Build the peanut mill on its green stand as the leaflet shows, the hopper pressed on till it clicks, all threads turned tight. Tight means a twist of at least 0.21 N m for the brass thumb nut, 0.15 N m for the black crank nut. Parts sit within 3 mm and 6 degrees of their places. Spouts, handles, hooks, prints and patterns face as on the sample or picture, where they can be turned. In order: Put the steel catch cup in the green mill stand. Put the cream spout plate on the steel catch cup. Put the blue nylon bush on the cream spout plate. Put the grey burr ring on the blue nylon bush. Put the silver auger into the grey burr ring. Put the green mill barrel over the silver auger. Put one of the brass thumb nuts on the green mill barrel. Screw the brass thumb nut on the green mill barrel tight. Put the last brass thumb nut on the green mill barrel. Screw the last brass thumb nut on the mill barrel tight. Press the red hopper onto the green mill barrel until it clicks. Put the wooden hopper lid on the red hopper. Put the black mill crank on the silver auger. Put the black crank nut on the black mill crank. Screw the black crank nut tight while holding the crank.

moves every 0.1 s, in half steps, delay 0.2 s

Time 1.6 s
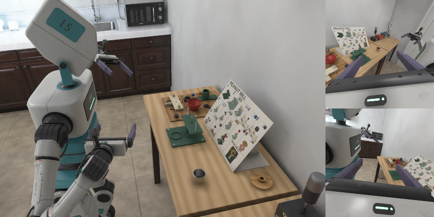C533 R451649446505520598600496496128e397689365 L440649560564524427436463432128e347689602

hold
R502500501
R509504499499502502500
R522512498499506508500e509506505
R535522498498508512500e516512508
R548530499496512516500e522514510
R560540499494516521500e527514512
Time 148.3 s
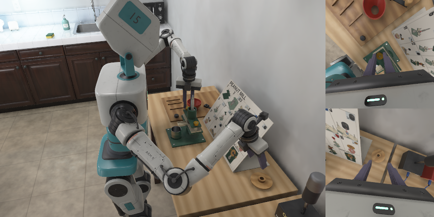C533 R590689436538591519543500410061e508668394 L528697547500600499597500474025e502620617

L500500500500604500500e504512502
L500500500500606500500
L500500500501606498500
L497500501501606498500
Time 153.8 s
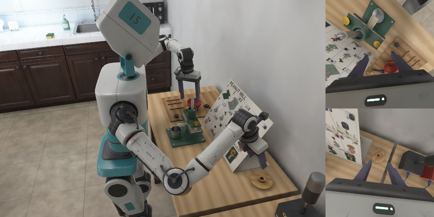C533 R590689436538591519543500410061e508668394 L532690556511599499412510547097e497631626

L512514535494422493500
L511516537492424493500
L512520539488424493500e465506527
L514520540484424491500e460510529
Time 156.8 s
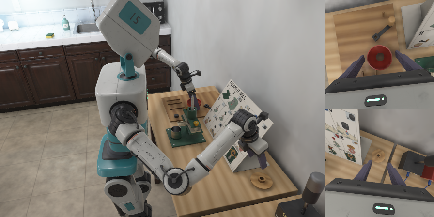C533 R590689436538591519543500410061e508668394 L543719591532595507521500402118e472647642

L500500500500500500490
L500500500500500500490
L500500500500500500490
hold
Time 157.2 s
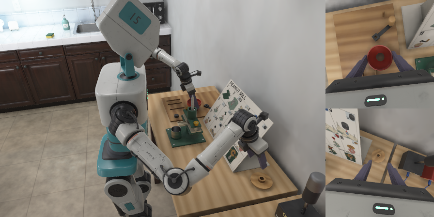C533 R590689436538591519543500410061e508668394 L543720591532595507521500402090e472647642

hold
L500480500500502500500
L500458500500504500500
L499432497500508500500
L500412496500512500500
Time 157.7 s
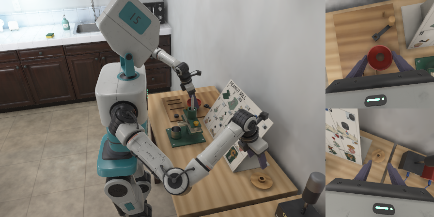C533 R590689436538591518543500410061e508668394 L543717591532595506520500402090e472646642

L499400487500514500500e502466496
L496398477500514500500
L495402464500516500500
L494408452500518500500
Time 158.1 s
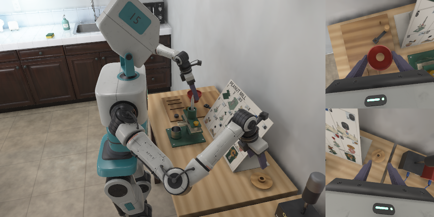C533 R590689436538591518543500410061e508668394 L543700589532595504513500401089e471641642

L493416439500516500500
L490422429500516500500
L489430422500516500500
L486438417500514500500e549448459
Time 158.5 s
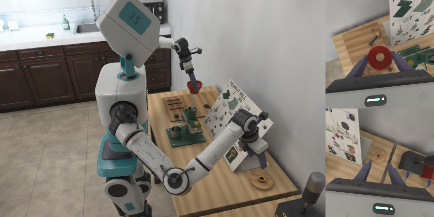C533 R590689436538591518543500410061e508668394 L542680579533595500500500400090e477634639

L488442413500514500500e547444452
L486442412500516500500
L486442412498516499500
L486442412498516499500
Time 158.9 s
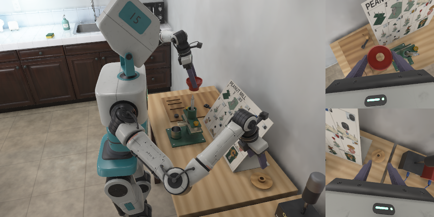C533 R590688436538591518543500410061e508668394 L539666561532595497489500401090e488623630

L487448410500518500500
L486458412500518500500
L489478426498514499500
L492502445
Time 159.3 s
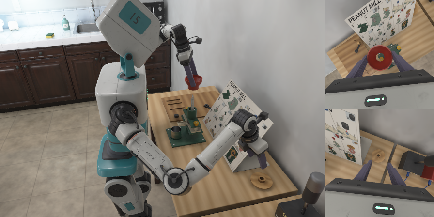C533 R590689436538591518543500410061e508668394 L536653542531595493476501403090e497612616

L496530468
L499552487
L499566497e506522511
L499570502
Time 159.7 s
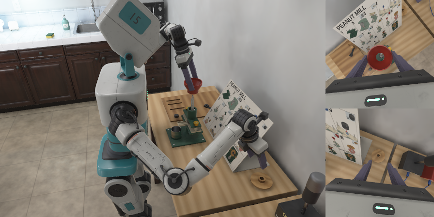C533 R590689436538591518543500410061e508668394 L534655529531594490470500404090e503611608

L499570502
L500564500
L500548500
L499530502
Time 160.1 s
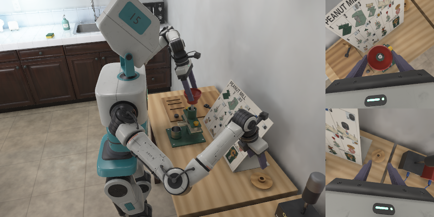C533 R590689436538591519543500410061e508668394 L534668529531594490471500404090e504615610

hold
L500502500
hold
hold
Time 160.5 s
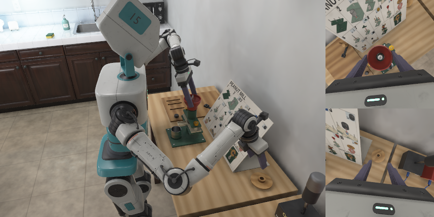C533 R590689436538591519543500410061e508668394 L534676529531594490470500404090e506618610

hold
L500502500
L501504498
L501506498
L501508498
L500512500
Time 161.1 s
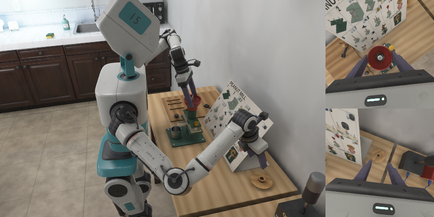C533 R590689436538591519543500410061e508668394 L534677529531594490470500404089e506618610

L500512500
L499512502
L497516501
L497520501501500503500
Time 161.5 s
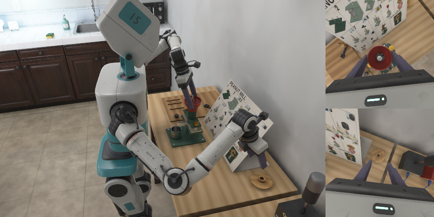C533 R590688436538591519543500410061e508668394 L534678529532594490471500404089e506619610

L497526503
L494528504
L499518502
L500518500
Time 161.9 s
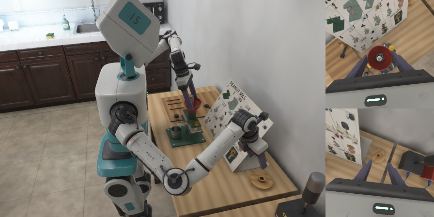C533 R590689435538591519543500410061e508668394 L534681529531595491471500404089e507620610

L500522500
L500528500501502503500
L500532500
L498536499
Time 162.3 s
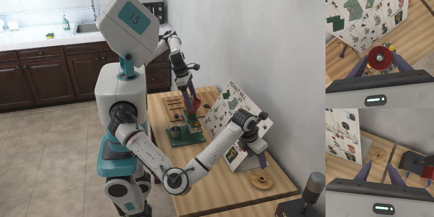C533 R589688436538591519543500410061e508668394 L534681529533594490471500404089e507621610

L498542499
L498546499
L502498501499502502500
L502490501501504503500
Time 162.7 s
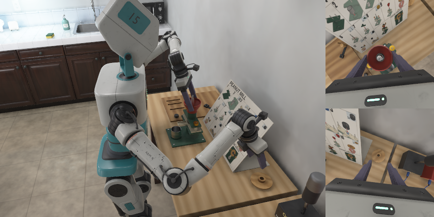C533 R589688436538591519543500410061e508668394 L534682529533594490472500404089e507621610

hold
L503490499
hold
hold
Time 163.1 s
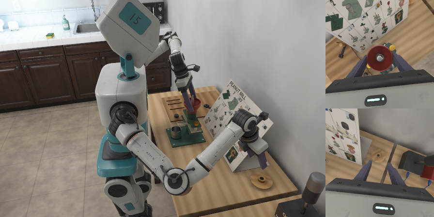C533 R590688435538591518543500410061e508668394 L534683529532594490471500404089e507622610

R500502500 L498488499501502503500
L498484499
hold
hold
L498498499500500500500
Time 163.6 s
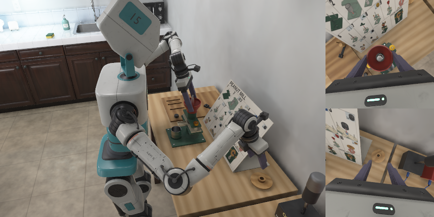C533 R590689436538591518543500410061e508668394 L534683529531595490470500404089e507622610

hold
hold
hold
L500500500
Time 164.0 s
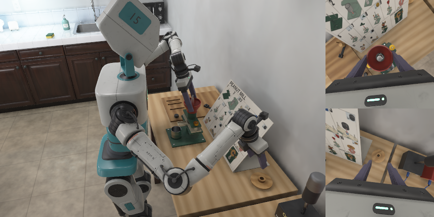C533 R590688436538591519543500410061e508668394 L534683529531595490470500404089e507622610

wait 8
L500500500500500500515
hold
hold
hold
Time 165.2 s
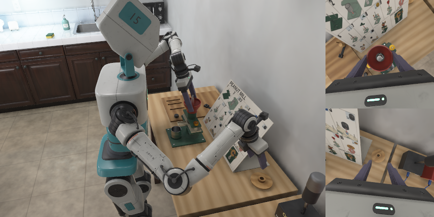C533 R590689436538591518543500410061e508668394 L534683529531595490470500404089e507622610

hold
hold
R503506503 L500488500
R512518507 L501462498500502500500
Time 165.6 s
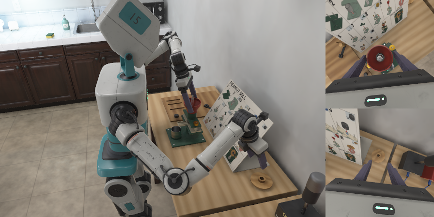C533 R590689436538591519543500410061e508668394 L534683529531595490470500404104e507622610

R524536516500498500500 L501434498500506500500
R536556523 L502412501500510500500
R543570526500498500500 L506408511500514500460
R546576530498496499500 L513416527500518500460
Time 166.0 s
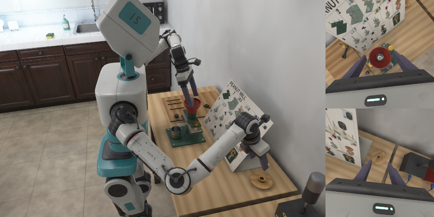C533 R594694438538591519544501410061e509670395 L534672529531595489467500405104e506619610

R543574528 L520442547500518500460
R535566525 L530482569502518501500
R526554517501500498500 L537518580501518503461
R512536507 L537542584499516502500
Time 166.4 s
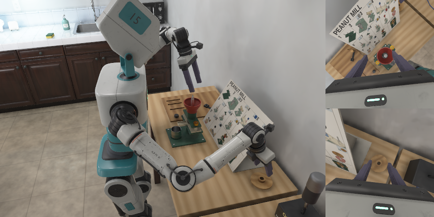C533 R603710444537591519545500411061e513675402 L537657536529595485455500411082e502616614

R504520502 L537556584500514500500e459552559
L535560583501514498500
L535560583501514498500
L535562583502514501500
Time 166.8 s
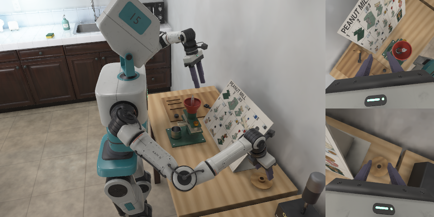C533 R605718446538591519546500411061e514678405 L545666554526595482445499417054e494627627

L536562582502514501500
L536560582501514498500
L534560581501514498500
L533560583502514501500
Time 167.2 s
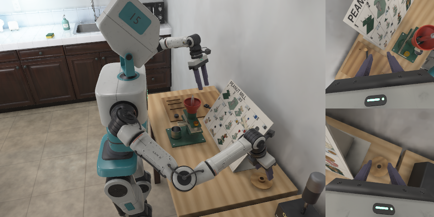C533 R605717446538591519545500411061e514678405 L553680572524595479436499423054e486637635

L533556578502514501500
L530550569500512500500
L524540553501508498500
L514526534501504498500
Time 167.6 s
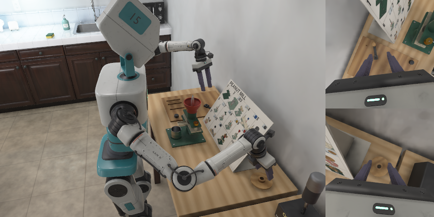C533 R605717446538591519545500411061e514678405 L561692590521595477428499430054e481643638

L508514518
L503510508e497496501
L502506501
hold
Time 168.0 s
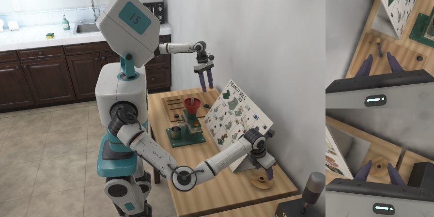C533 R605717446538591519545500411061e514678405 L563698597521595476426499433054e480646639

hold
L500500500
hold
R500506500
R500518500
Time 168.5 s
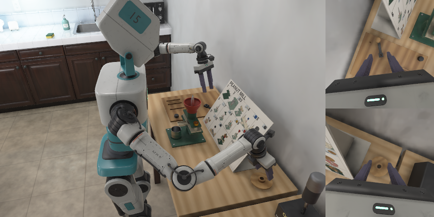C533 R605717446538591519545500411061e513677405 L564698597521595476426499432054e480645639

R498532499e495520502
R498536499
R498532499500500500460
R500520500500500500460
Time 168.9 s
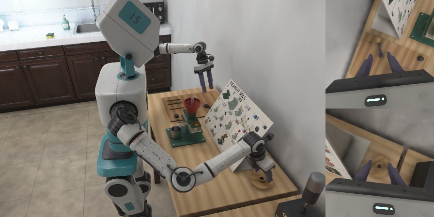C533 R605722446537591519545500411061e513679405 L563699597521595476426499432054e480646639

R500514500500500500460
hold
R500500500500500500460
R500498500500500500469
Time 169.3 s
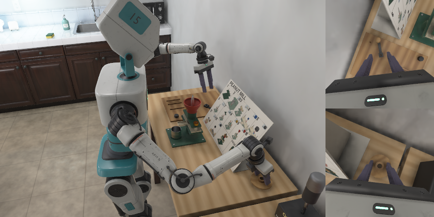C533 R605726446538591519545500411039e512681405 L564698597521595476426499432054e480646639

hold
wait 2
R500480500
R500458500
R500430500500498500500
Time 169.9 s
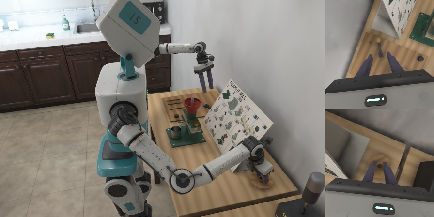C533 R605726446538591519545500411030e512681405 L564698597521595476426499432054e480646639

R500412500500496500500
R498400499500494500500
R498396499
R500394500500496500500
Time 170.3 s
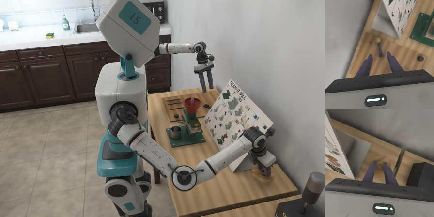C533 R605712446538590520547500412030e514676405 L564698597521595476426499432054e480646639

R501396503499496502500
R499396502500494500500
R499396502500494500500
R495396507500496500500
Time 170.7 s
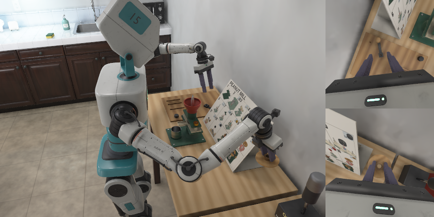C533 R605689446537591521550500413030e520665406 L564698597521595476426499432054e480646639

R488398514500496500500
R475406531500494500500e508436507 Le498500499
R461420547500494500500e499432497
R449442561500494500500e488448487
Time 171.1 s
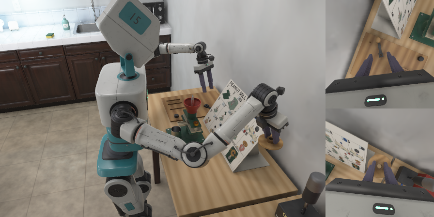C533 R604667447536591523553500415030e524652410 L564698597521595476426499432054e480646639

R438464572500494500500e485460483
R433486579500494500500e488470487 L500500500
R432498582502494501500e492476493
R432504582501494503500e500486504
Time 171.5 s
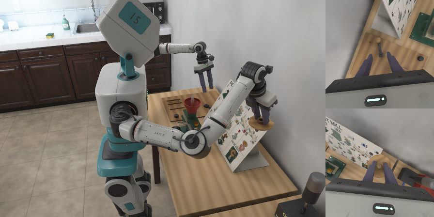C533 R593653460535591523557499418030e523639408 L564698597521595476426499432054e480646639

R430506582501494503500e507494514
R432506582
R432504582502496501500
R432504582502494501500e509478525
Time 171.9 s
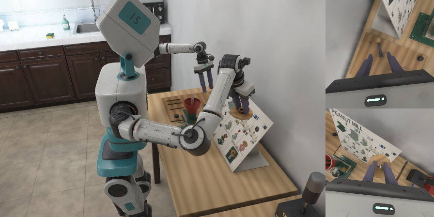C533 R578654478534591525560499420030e523636409 L564698597521595476426499432054e480646639

R433506581500494500500e508470529
R431504580500494500500e513478538
R430504582e517482548
R432504582502496501500
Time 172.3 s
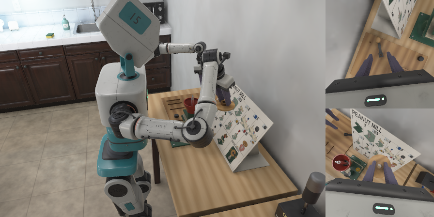C533 R563655495534591526562499422030e525632415 L563698597521595476426499432054e480646639

R433506581501494503500
R433506581501494503500
R433510579500494500500
R441516571
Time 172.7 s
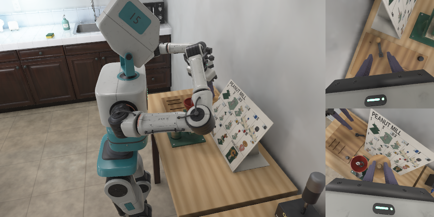C533 R548656513532591527565500424030e529628427 L564698597521595476426499432054e480646639

R453518557502496501500
R471520534
R488520514
R496512505500500500500
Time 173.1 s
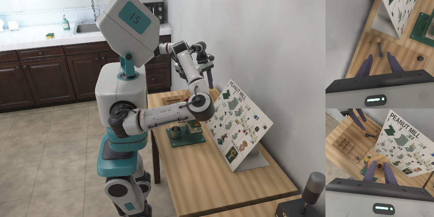C533 R535659529531591528567500426030e530625441 L563698597521595476426499432054e480646639

hold
R500500500
hold
hold
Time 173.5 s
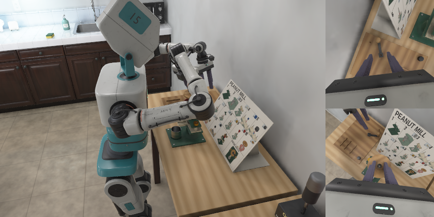C533 R533662531531591529568500426030e531626443 L564698597521595476426499432054e480646639

hold
R500504500
R500508500
R500510500
R500510500
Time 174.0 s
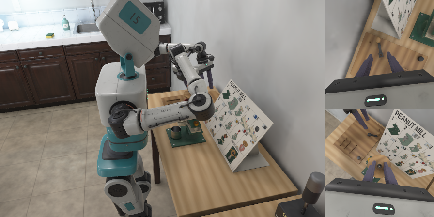C533 R533663531531591529568500426030e531626443 L564698597521595476426499432054e480646639

R500510500
R500510500
R500510500
R501510498
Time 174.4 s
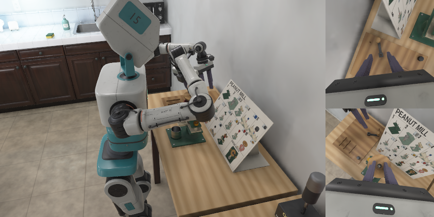C533 R534665531531591529568500426030e531627442 L564698597521595476426499432054e480646639

R501510498
R500510500
R499510502
R497510501
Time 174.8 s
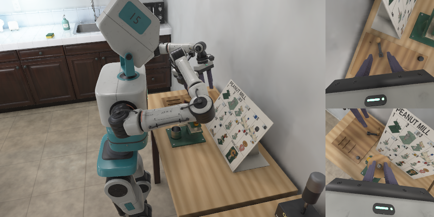C533 R534667530531591529568500426030e532628442 L564698597521595476426499432054e480646639

R497510501
R500510500
R500512500
R499512502
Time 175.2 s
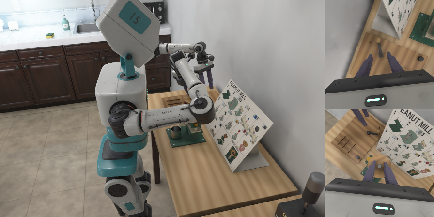C533 R533670531531591529568500426030e532630442 L564698597521595476426499432054e480646639

R499510502
R500508500
R500510500
R500508500
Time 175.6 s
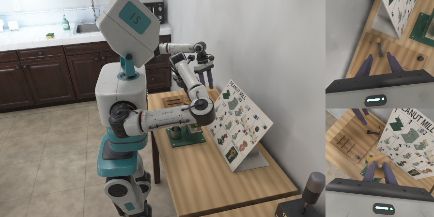C533 R533672531531591529568500426030e532631442 L564698597521595476426499432054e480646639

R500504500
hold
hold
R500502500500500500516
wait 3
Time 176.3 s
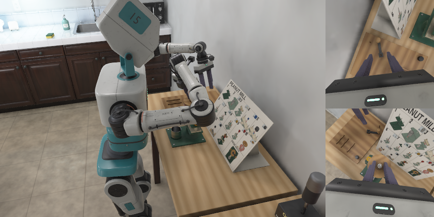C533 R533673531531591529568500426030e532632442 L564698597521595476426499432054e480646639

hold
hold
R500490500501498498500 L500508500
R500474500503496499500 L500522500
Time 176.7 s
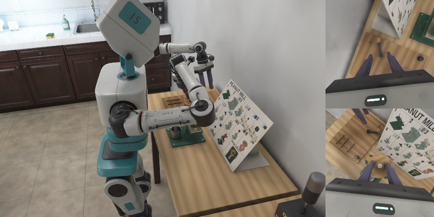C533 R533673531531591529568500426046e532632442 L564698597521595476426499432054e480646639

R502464496505492498500 L500540500
R502462490508486497500 L499556502
R503464482513478495504 L498562499
R506468474517472494500 L498556499
